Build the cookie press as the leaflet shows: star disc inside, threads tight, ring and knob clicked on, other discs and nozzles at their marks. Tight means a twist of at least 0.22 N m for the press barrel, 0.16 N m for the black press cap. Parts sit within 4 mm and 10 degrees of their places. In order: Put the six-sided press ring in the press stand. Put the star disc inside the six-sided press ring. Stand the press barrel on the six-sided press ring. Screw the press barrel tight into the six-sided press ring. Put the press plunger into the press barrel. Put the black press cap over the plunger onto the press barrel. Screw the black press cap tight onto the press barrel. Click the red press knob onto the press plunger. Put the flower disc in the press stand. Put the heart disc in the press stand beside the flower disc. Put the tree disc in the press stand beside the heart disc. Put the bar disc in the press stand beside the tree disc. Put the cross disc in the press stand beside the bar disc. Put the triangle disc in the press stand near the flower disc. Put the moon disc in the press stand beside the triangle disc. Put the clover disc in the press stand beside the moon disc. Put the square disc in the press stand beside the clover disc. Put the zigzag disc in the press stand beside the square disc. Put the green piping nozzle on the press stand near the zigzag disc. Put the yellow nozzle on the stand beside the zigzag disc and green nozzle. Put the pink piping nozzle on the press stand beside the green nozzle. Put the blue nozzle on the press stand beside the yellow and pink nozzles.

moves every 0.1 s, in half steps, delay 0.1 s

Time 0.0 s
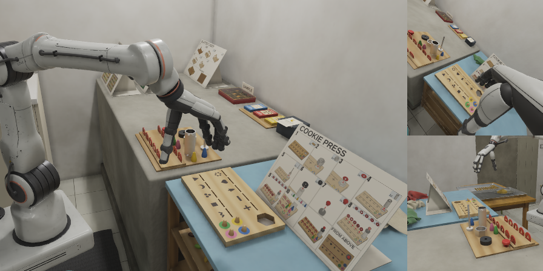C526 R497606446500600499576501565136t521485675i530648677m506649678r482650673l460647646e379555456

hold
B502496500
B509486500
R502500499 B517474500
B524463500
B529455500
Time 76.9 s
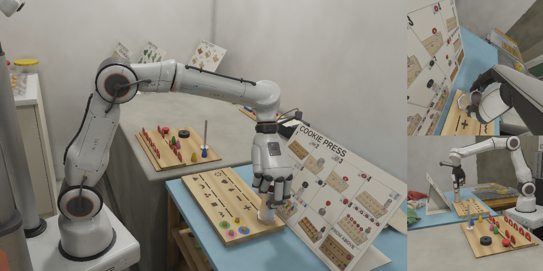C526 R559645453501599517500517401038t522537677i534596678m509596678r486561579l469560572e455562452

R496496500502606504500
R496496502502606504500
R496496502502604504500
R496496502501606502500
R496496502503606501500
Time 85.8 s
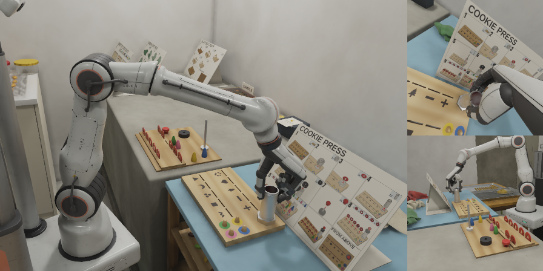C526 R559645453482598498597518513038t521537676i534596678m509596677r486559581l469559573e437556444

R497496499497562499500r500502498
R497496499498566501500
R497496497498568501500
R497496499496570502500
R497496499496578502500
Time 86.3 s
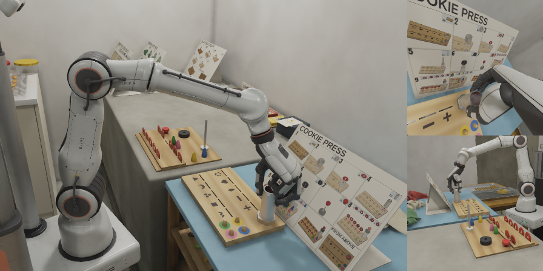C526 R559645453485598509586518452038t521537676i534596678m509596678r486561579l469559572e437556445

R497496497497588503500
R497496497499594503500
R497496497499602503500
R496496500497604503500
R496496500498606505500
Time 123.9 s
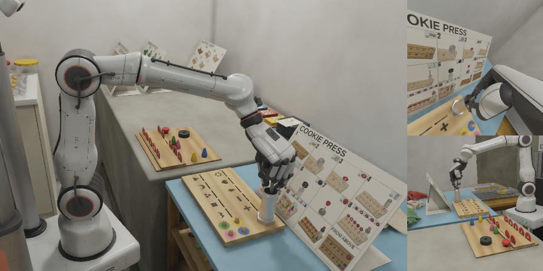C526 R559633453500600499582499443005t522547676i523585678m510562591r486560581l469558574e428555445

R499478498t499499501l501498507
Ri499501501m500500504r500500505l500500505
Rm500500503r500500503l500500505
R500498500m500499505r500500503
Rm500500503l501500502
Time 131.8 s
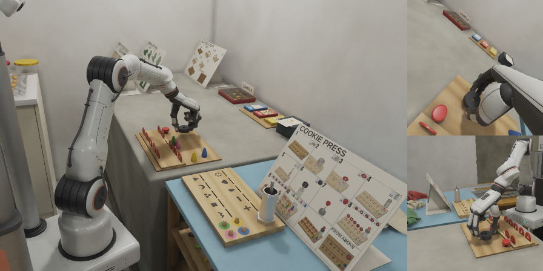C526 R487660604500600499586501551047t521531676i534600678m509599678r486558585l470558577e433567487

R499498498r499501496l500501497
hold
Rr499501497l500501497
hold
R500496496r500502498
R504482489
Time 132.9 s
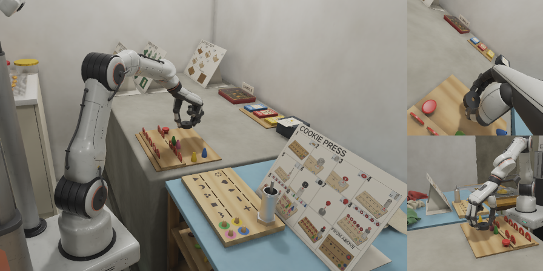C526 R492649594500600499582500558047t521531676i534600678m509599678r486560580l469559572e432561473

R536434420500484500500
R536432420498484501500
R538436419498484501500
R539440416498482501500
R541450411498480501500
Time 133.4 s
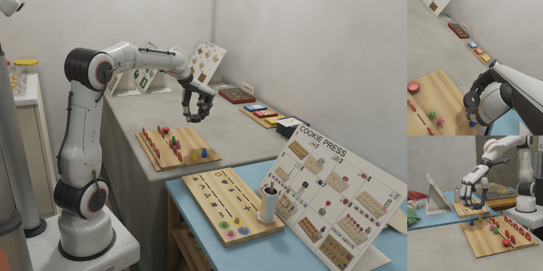C526 R502632573500600500572500570047t521531676i534600678m509599678r486560580l469559572e428556456

R542458408500480500500
R544468408500478500500
R543476406498476501500
R546486402498474501500
R546492402498474501500
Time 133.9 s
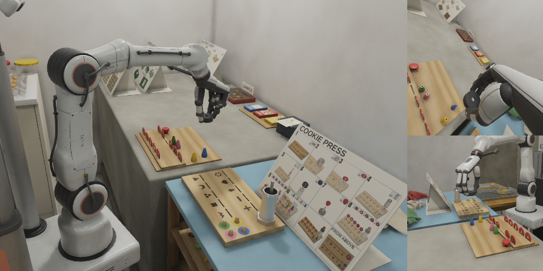C526 R514623548501600500555500583047t521531676i534600678m509599678r486560580l469559572e423555446

R548498402498474501500
R546500402498472501500
R546502402496472502500
R548502402496472502500
R548502402496474502500
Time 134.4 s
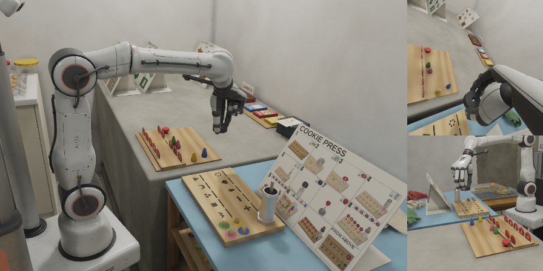C526 R526622522501600500532499595047t521531676i534600678m509599678r486560580l469559572e426555446

R548502402497474503500
R546500402497472503500
R548502402496472502500
R546502402496472502500
R546504402495472504500
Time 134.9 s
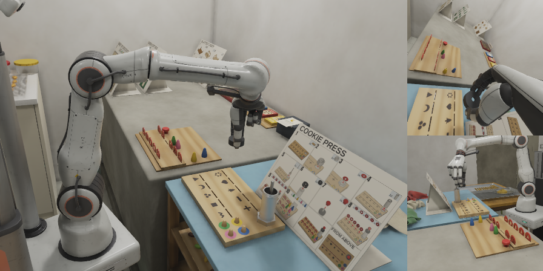C526 R539622495501600501506499600047t521531676i534600678m509599678r486560580l469559572e441557446

R546504402495472504500
R546502402496472502500
R544502403496474502500
R545502405495474504500
R546504407495474504500
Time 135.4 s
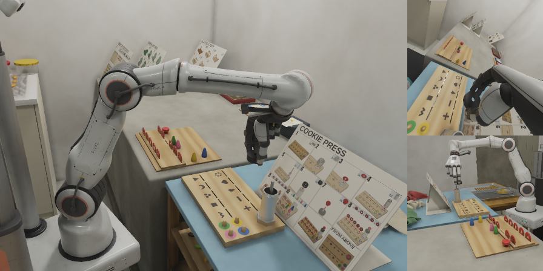C526 R551622469501600501480499598047t521531676i534600678m509599678r486560580l469559572e462565441

R539506416495476502500
R525514443495484502500
R514522467495492504500
R506518489497496503500t502515498r499501499
hold
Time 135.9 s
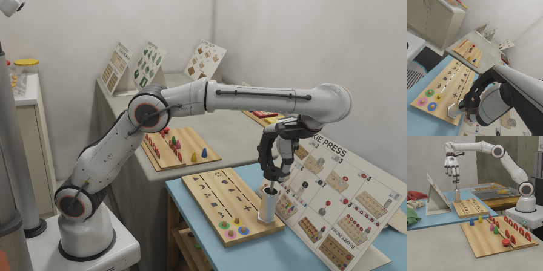C526 R559625453499600501464499593047t521531676i534600678m509599678r486560580l469559572e474573436

hold
hold
R497500499497500499500
hold
R496498502
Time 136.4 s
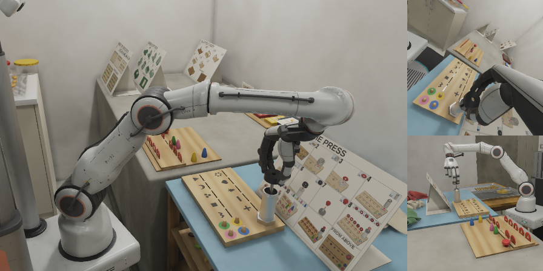C526 R559626452500600499464500593047t522531677i534600678m509598678r485561579l469559572e474573436

hold
hold
hold
R496498502
R495498502
hold
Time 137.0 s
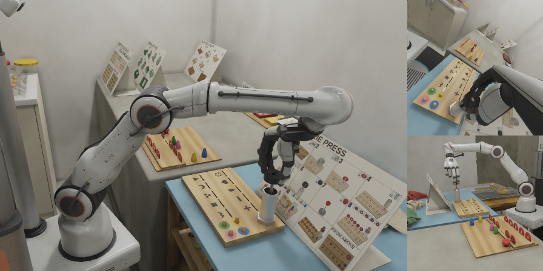C526 R559626453500600499464501593047t522531677i534600678m509598678r485561579l469559572e474573437

hold
hold
R500502500
R503506501498502501500
R503514501
R500518500499500498500
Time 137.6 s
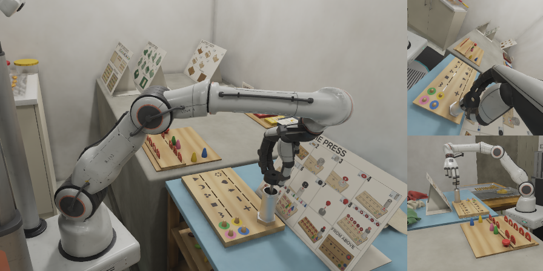C526 R560627453499600498465501594047t522531677i534600678m509598678r485561579l469559572e475573437

R497516499
R497512499
R498510501
R498508501
R496506502
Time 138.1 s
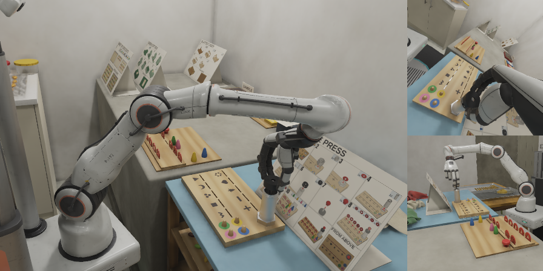C526 R560632453500600498465501594047t522531677i534600678m509598678r485561579l469559572e474573437

R496506500
R497504499
hold
hold
hold
R495502504495500498500t500515497
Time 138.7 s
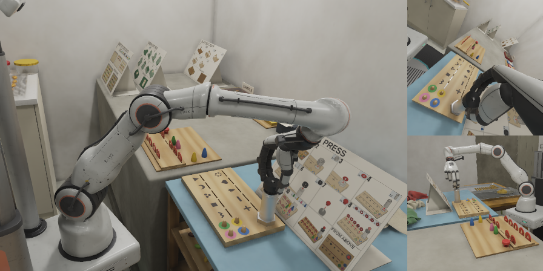C526 R560633453500600498465502594047t522531677i534600678m509598678r485561579l469559572e474573437

R494508507489500496500
R493508510487500495500
R494508505489500494500
R495506502
R496504502497500499500
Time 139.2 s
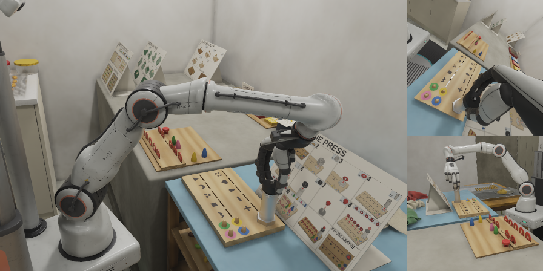C526 R559635454503599489465511593047t522531677i534600678m509598678r485561579l469559572e470570440

R499502498
R500500496
R501500493505500502500
R501500493510500502500
R499502494511500504500
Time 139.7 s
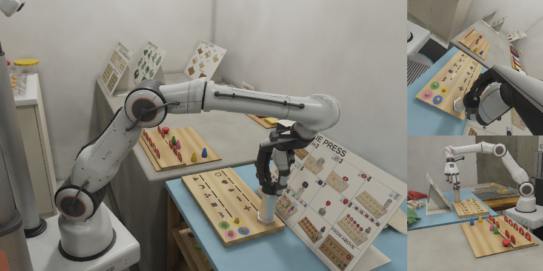C526 R559636453502600491465509593047t522531677i534600678m509599678r485561579l469559572e471571439

R498500496511500504500
R499504498508500503500
R497506499
R496504502501500502500
R498498501
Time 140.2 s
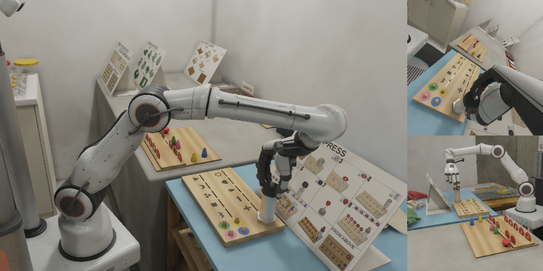C526 R559637453500600498464502593047t522531677i534600678m509599678r485561579l469559572e473572437

hold
hold
R498500501500512500500
R498500501500528500500
R497500499501548497500
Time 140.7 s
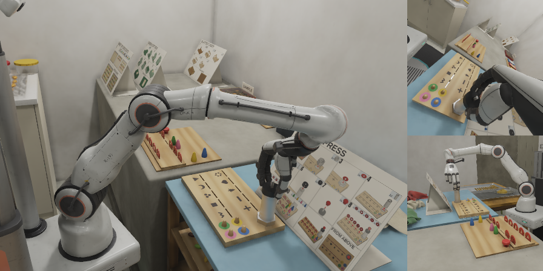C526 R559637453499600498471502596047t522531677i534600678m509598678r485561579l469559572e471571437

R499500498501564497500
R498500496501580497500
R498500496499588498500
R497500497500588496500
R497500497500580496500
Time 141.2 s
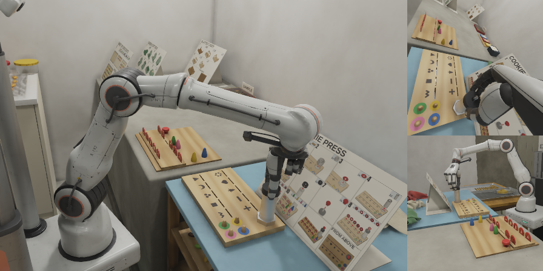C526 R559638453496600498538503592047t521531677i534599678m509598678r485561579l469559572e450560438

R497500497498578496500
R497500497498570496500
R497500497498560495500
R497500497498554496500
R495500498497552499500
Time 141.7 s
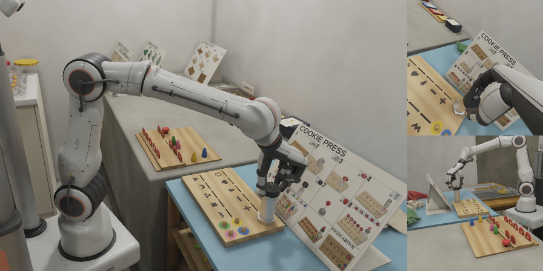C526 R559638452497600500587502549047t521531677i534600678m509599678r485561579l469559572e432556442

R495500498497550499500
R496500500497550499500
R496500500497550499500
R497500497497550499500
R496500500498550501500
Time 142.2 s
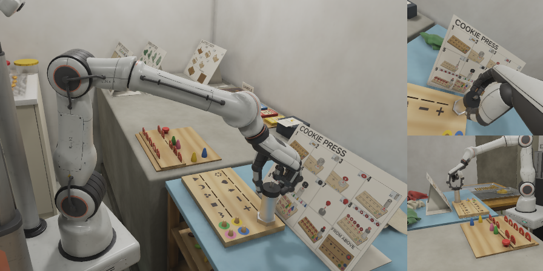C526 R559637452498600501600502503047t521532677i534600678m509599678r485561579l469559572e425555444

R496498500496550502500
R496498500496552502500
R496498500498552501500t502514497
R496498500498560501500
R496498500496574502500
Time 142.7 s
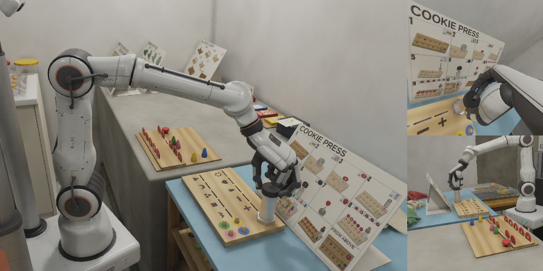C526 R559637452499600502589502455047t522532677i534601678m509599678r485561579l469559572e427555445

R496498502497582503500
R496498502499590503500
R496498502499594503500
R496498502497594503500
R497498503498592505500
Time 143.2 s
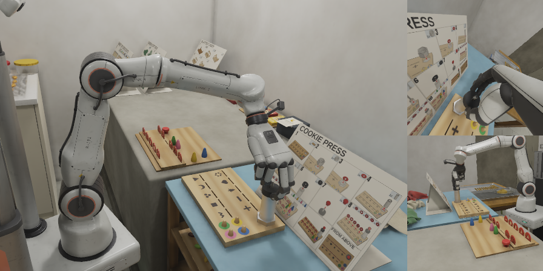C526 R558637452501600502527501404047t523531677i534600678m509599678r485561579l469559572e448560452

R497500503500588504500
R497498503502582504500
R497498503502578504500t499515497
R497500503502562504500
R499500503502544504500
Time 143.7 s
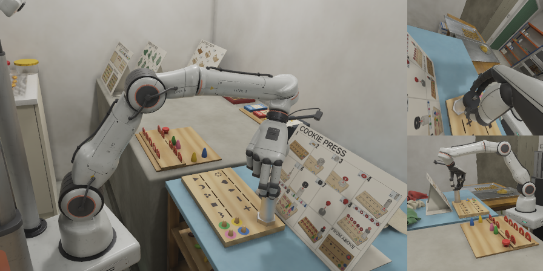C526 R558637453501600500451501413047t523532677i534600678m509599678r485561579l469559572e470571457

R496498502501524502500
R496498502
hold
hold
R500498500501496502500t499508499i499495499m500496499
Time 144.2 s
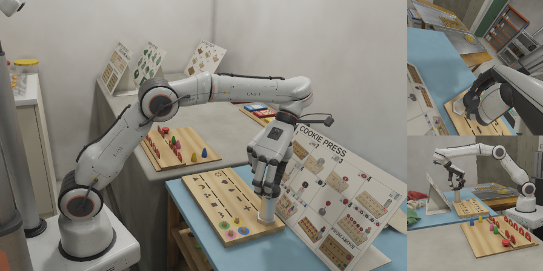C526 R558638453501600500438500422047t523532677i534600678m509599678r485561579l469559572e474574457

R502498499499492503500t500501500i500499500m500499500l500500501
R502498499499486503500t500499500i500501500m500501500l500500501
R500498500500478500500t500498500i500501500m500501500l501500500
R497498499504460498500t500498500i500502500m500502500l501500500
R497500497505444498500t500497500i500502500m500502500
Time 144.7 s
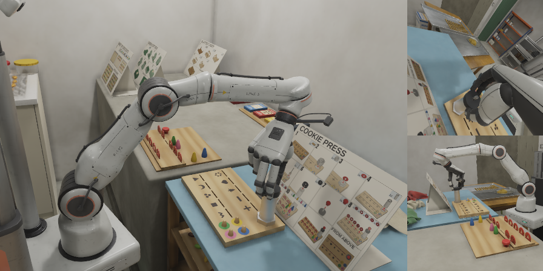C526 R559638453499600500449500414051t522530677i534603678m509601678r485561579l469559573e470571457

R498498496506430495500t500493500i500507500m500509499r500499502l500499502
R498498496509420496500i500506500m500510499r501497509l501497507
R497496497512416497500t499496500m500506500r500499507l501498505
R499498498513408499500m500501500r500499504l501498507
R499498498511404500500r500500503l501499506
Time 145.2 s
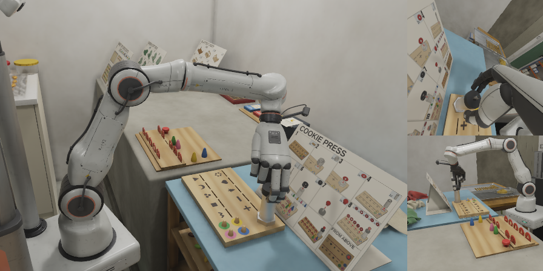C526 R559638453496600508518509402066t522523677i534610678m509611678r486559587l469557578e449560451

R501498497512404501500m500499500
R501498497510408502500r500500503
R502498499506416499500r500500503
R500498500504422498500r500500503
R498498501504428498500
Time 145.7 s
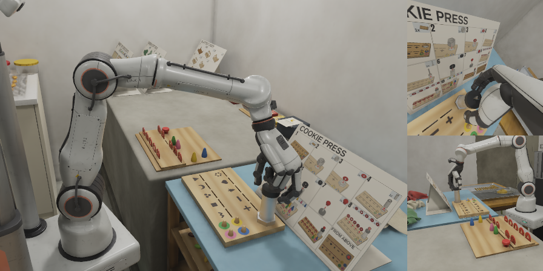C526 R559639453483598508585518450066t521523677i534610678m509610678r486558591l470555584e436556445

R498498501503432497500r500499502
R500498500503434497500
R500498500501434497500
R498500501501434497500
R498498501504434498500
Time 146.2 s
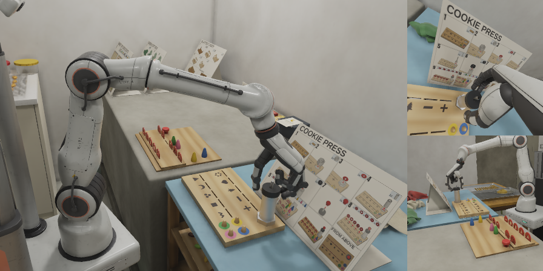C526 R559639453481598496597519513066t521523677i534610678m509610678r486557593l470556584e436556444

R497498499504434498500
R497500499502432499500
R498500501502430499500
R498500501501428502500
R496500502501424502500
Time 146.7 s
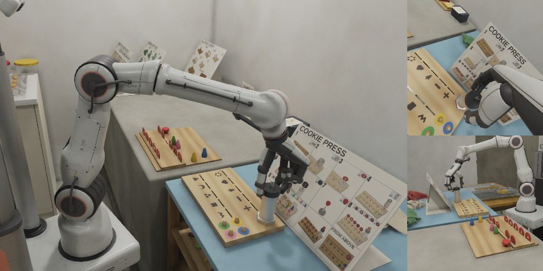C526 R559639453488598486570518569066t521523677i534610678m509610678r486557594l470556584e446558442

R496500500501422502500
R496500500502418504500
R496500500502414504500
R496500500502414504500
R496500500502414504500
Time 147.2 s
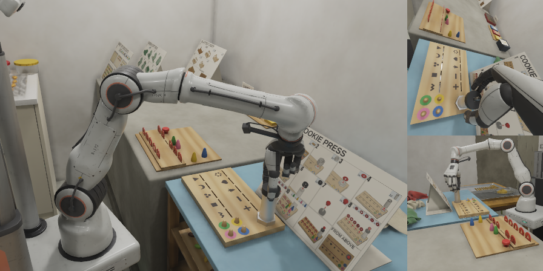C526 R559639453501598482501518598066t521523677i534610678m509610678r486557594l470556584e461565440

R497500499499420503500
R497500499499438503500
R497500499500458504500
R497500499498478505500
R498500501
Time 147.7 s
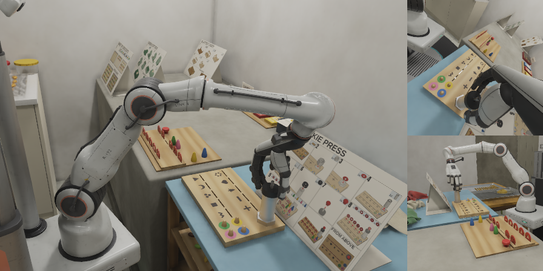C526 R559639453510598486446518582066t521523677i534610678m509610678r486557594l470556584e471571441

hold
hold
R497498499500504500500t500503500i500497500m500497500
R497498499500506500500t500505500i500495500m500495500
R497498499500508500500t500505500i500495500m500495500
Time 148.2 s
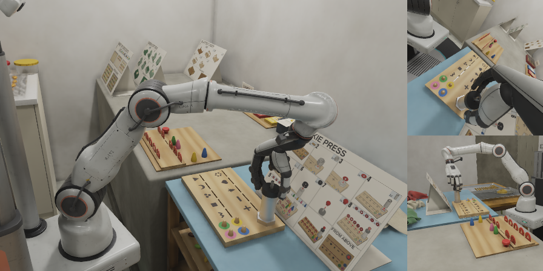C526 R559639453509598485447518583063t521524677i534608678m509608678r486557594l470556584e471571441

R498498501500508500500t500505500i500494500m500495500
R498498501500512500500t500504500i500494500m500495500
R499498498499520498500t500504500i500494500m500495500
R499498498501540497500t500499500i499499500m500495500
R500498500501562497500t501505499i499497499m500498499r500500499
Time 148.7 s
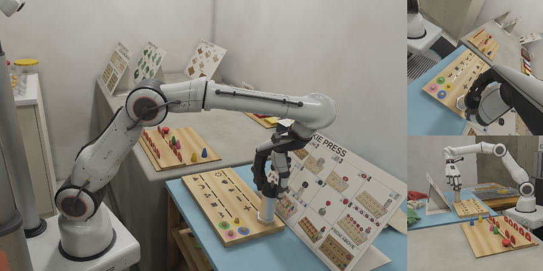C526 R559639453506598483460518590051t521529677i534601678m509602678r486557594l470556584e468569441

R500498500499576498500t501511498i499494499m500496498r500500496l500501497
R501498497499584498500t502516497i499492499m500494498l501501496
R501498497501586497500r500500496
R499498498500588496500t502515497i499491498m500492498r500500496l501501497
R499498498500584496500r500500496l501501497
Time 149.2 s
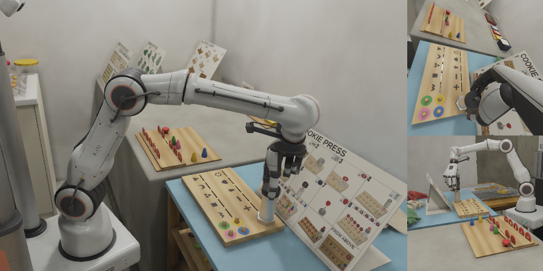C526 R559639453491598483532519593049t521531676i534601678m509601678r486557589l470557580e454561440

R499498498500578496500r500501496l501501497
R498498496498572496500r500501496l500501497
R497498497497572497500
R497498499497568497500r499501496l500501497
R497498499497566497500
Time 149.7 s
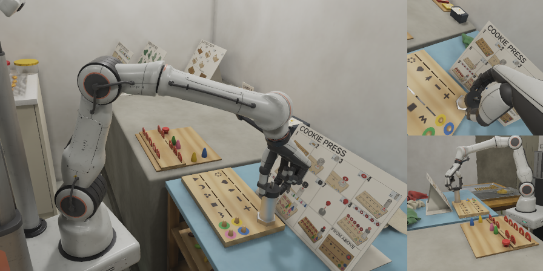C526 R559639453483598492586519547048t521531676i534601678m509601678r486558583l470558575e440557443

R497498497497566499500r499501497l500501497
R497498497497566499500
R497498497497566499500r500502499
R496496500498566501500
R497496499498568501500
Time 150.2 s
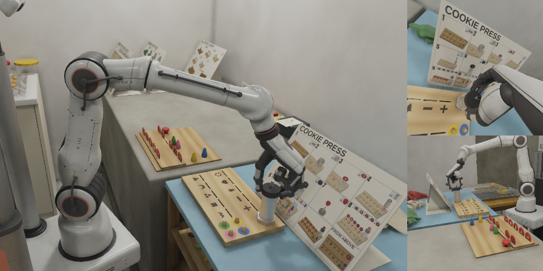C526 R559639453482598503598518487048t522531676i534601678m509601678r486560580l469559572e434556444

R497498497496572502500
R495496498496576502500
R496498500497586503500
R496498500499596503500
R496498500499602503500
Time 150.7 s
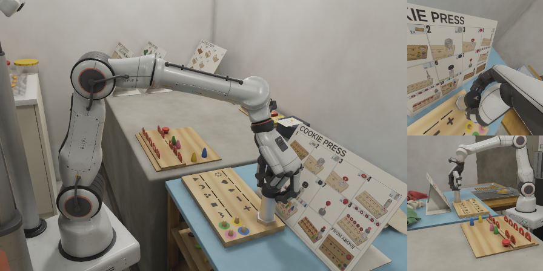C526 R559639453489598514562518424048t522532676i534601678m509601678r486560580l469559572e441557447

R494498501497602503500
R494498501498604505500
R494498501500606504500
R495498502502604504500
R495498502502604504500
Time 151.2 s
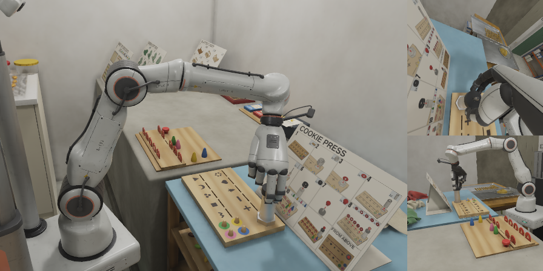C526 R559639452506599516470517406048t522531676i534601678m509601678r486560580l469559572e461565452

R495498502502604504500
R495498504502606504500
R495498504503604501500
R497498503503600501500
R497496503503580501500
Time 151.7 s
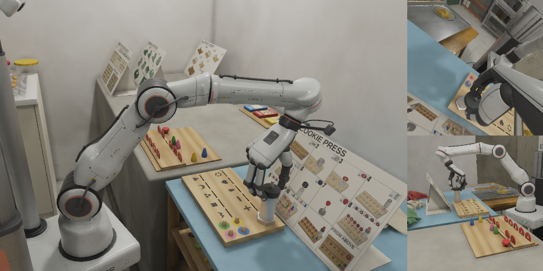C526 R559639452517598503405517474048t522531676i534601678m509601678r486560580l469559572e476575450

R496496502503552501500
R496496502502524499500
hold
R497496499502500499500
hold
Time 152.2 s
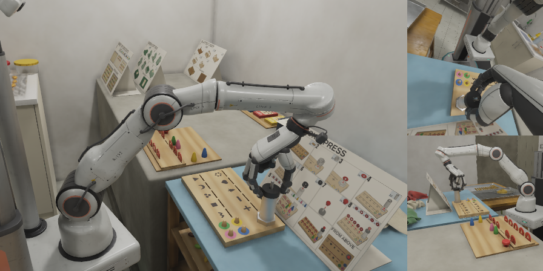C526 R559640453517599498402517507048t522531676i534601678m509601678r486560580l469559572e478576448

Rt500511498i499493498m499494498r500501499
R498496501502496499500t500504499i500497499m500498499
R497496499502492499500t500499500i500501500m500501500r500499500
R497496499500486500500t500499500i500501500r500499500
R497496499499480498500t500498500i500502500m500502500
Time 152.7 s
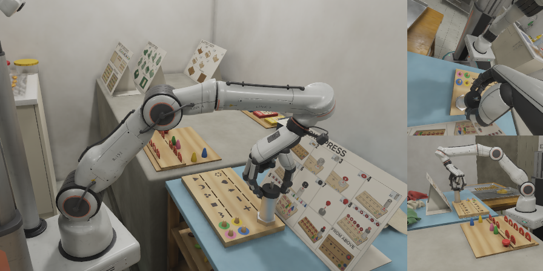C526 R559639452517599500401517503051t522530676i535602678m509602678r486560580l469559572e478576448

R497498499499464498500t500498500i500502500m500502500
R497498497500444500500t500495500i500506500m500506500r500500502l500499501
R499500498500422500500t499495500i499506500m500506500r500497504l501498505
R499500498498404501500r500498508l500498504
R499498498498394501500r500499506l501498508
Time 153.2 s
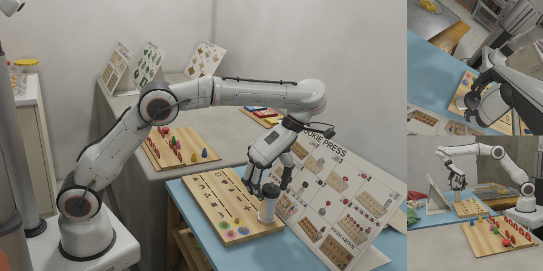C526 R559639452515598509413518454063t522525676i534609678m509609678r486558583l469558575e472571452

R501496497499392498500r500499504l500499505
R501496497499394498500r500500503l500500504
R500496500499396498500r500500503l500500502
R500496500499396498500r500500503l501500502
R500496500500394496500r500500503l501500502
